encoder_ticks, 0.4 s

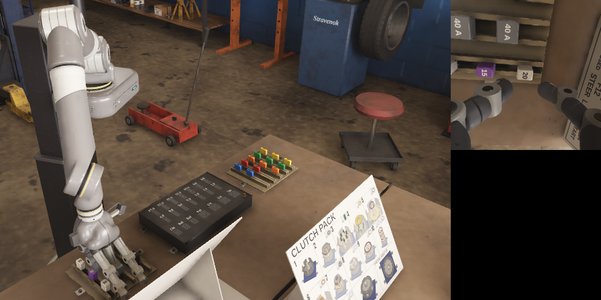R joints 68 55 8 85 -19 44 -47, 359 -561 94, 5 -2 -100, 92 -40 6, 29, tips 0 -28 176, 30 124 157, 0 24 178, -30 124 157. Torso joints 909. Base. Camera 878 -1318 983, -21 83 -52, 97 26 2
2825,2676,2138,3012,1837,2553,1518,29,0,-28,176,30,124,157,0,24,178,-30,124,157,909,0,0,2048

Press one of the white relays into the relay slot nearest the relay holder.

2818,2690,2128,3015,1851,2523,1555,29,0,-27,176,30,124,157,0,25,178,-30,124,157,909,0,0,2048
